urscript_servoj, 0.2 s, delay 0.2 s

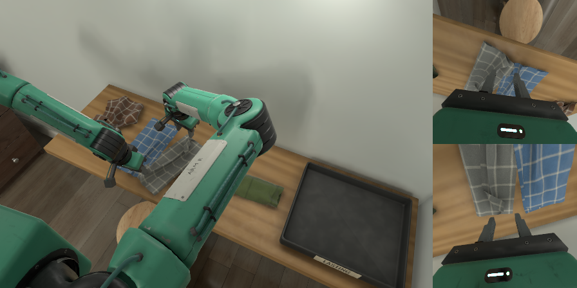R joints 87 15 -119 71 -90 54 75, 702 -72 84, 16 4 -99, 26 96 8, 45. L joints 81 21 -114 108 55 -64 -82, 502 19 77, 25 -8 -96, 4 100 -8, 39. Torso joints 798. Base. Camera 85 -393 927, 57 18 -80, 31 -95 0
servoj([1.5230, 0.2553, -2.0816, 1.2371, -1.5754, 0.9407, 1.3042]) # right
rq_move(151) # right
servoj([1.4110, 0.3620, -1.9969, 1.8895, 0.9643, -1.1162, -1.4274]) # left
rq_move(164) # left
set_torso([0.798])
set_base([0.000, 0.000, 0.0000])

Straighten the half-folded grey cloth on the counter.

servoj([1.5198, 0.2296, -2.0975, 1.2120, -1.5582, 1.0016, 1.4069]) # right
servoj([1.4359, 0.3333, -2.0455, 1.8736, 0.9638, -1.0482, -1.6615]) # left
set_base([0.000, 0.000, 0.0005])
